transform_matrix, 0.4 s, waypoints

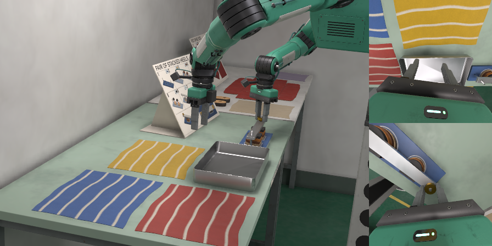R 337 -139 78, 0 -1 -100, 85 -53 0, 29. L 421 334 150, 0 0 -100, -8 -100 0, 61. Base. Camera -164 1933 614, 36 -90 -26, -92 -38 6
right matrix: 0.526 0.851 -0.001 0.337 0.851 -0.526 -0.008 -0.139 -0.007 0.003 -1.000 0.078; gripper: 0.029
left matrix: 0.997 -0.079 -0.001 0.421 -0.079 -0.997 -0.003 0.334 -0.001 0.003 -1.000 0.150; gripper: 0.061
base: 0.000 0.000 0.000

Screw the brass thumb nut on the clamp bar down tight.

right matrix: 0.890 0.456 0.001 0.338 0.456 -0.890 -0.009 -0.139 -0.003 0.008 -1.000 0.077; gripper: 0.012
left matrix: 0.997 -0.079 -0.001 0.421 -0.079 -0.997 -0.003 0.334 -0.001 0.003 -1.000 0.149
